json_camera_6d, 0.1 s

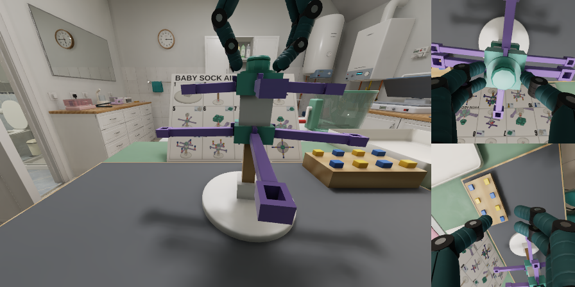R 384 -176 184, 1 94 34, -29 33 -90, 27, tips 0 -23 145, 12 22 147, -12 22 146. L 60 -117 197, 1 94 33, -100 -2 9, 44, tips 0 31 145, 12 -30 147, -12 -30 146. Base. Head 0 20. Camera 210, 0 -94 -34
{"right": {"position": [0.384, -0.176, 0.184], "rotation": [0.957, 0.095, -0.276, -0.291, 0.329, -0.898], "gripper": 0.027, "thumb": [0.000, -0.023, 0.145], "index": [0.012, 0.022, 0.147], "middle": [-0.012, 0.022, 0.146]}, "left": {"position": [0.060, -0.117, 0.197], "rotation": [-0.092, 0.329, -0.940, -0.996, -0.022, 0.090], "gripper": 0.044, "thumb": [0.000, 0.031, 0.145], "index": [0.012, -0.030, 0.147], "middle": [-0.012, -0.030, 0.146]}, "base": [0.000, 0.000, 0.000], "head": [0.000, 0.351]}

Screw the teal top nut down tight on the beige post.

{"right": {"position": [0.383, -0.176, 0.184], "rotation": [0.957, 0.095, -0.276, -0.291, 0.329, -0.898], "gripper": 0.027, "thumb": [0.000, -0.023, 0.145], "index": [0.012, 0.022, 0.147], "middle": [-0.012, 0.022, 0.146]}, "left": {"position": [0.059, -0.117, 0.197], "rotation": [-0.092, 0.329, -0.940, -0.996, -0.023, 0.090], "gripper": 0.035, "thumb": [0.000, 0.026, 0.145], "index": [0.012, -0.025, 0.147], "middle": [-0.012, -0.025, 0.146]}, "base": [0.000, 0.000, 0.000], "head": [0.000, 0.351]}
